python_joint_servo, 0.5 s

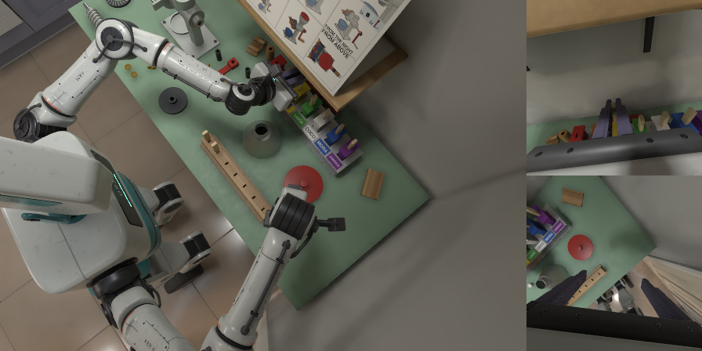R joints -26 140 44 89 134 -96 76, 430 -289 259, 0 0 -100, -71 -71 0, 128. L joints 114 7 -116 75 54 -61 91, 731 44 192, 88 9 -47, 10 -99 0, 9. Torso joints 291. Camera 356 -317 1063, 12 20 -97, 85 -53 0
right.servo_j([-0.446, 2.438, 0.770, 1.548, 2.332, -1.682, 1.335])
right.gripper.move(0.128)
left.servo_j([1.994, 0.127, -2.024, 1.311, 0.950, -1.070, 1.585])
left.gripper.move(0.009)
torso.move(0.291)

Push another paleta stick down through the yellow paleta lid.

right.servo_j([-0.446, 2.439, 0.771, 1.546, 2.333, -1.683, 1.334])
left.servo_j([1.925, 0.114, -2.081, 1.330, 0.861, -1.047, 1.693])
left.gripper.move(0.006)
